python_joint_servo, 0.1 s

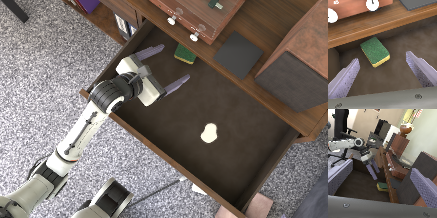R joints 32 43 -2 87 -54 87 -77, 486 -210 968, 11 99 -7, 96 -8 28, 128. L joints 11 7 0 112 16 -72 173, 588 223 720, 76 -17 -63, -21 -98 1, 103. Torso joints 213. Camera 352 73 1715, 12 9 -99, 62 -78 1
right.servo_j([0.564, 0.748, -0.038, 1.525, -0.937, 1.512, -1.346])
right.gripper.move(0.128)
left.servo_j([0.195, 0.128, -0.008, 1.948, 0.278, -1.258, 3.015])
left.gripper.move(0.103)
torso.move(0.213)

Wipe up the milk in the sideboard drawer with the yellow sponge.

right.servo_j([0.564, 0.747, -0.038, 1.525, -0.936, 1.513, -1.346])
left.servo_j([0.239, 0.005, 0.008, 1.828, 0.123, -1.224, 2.999])
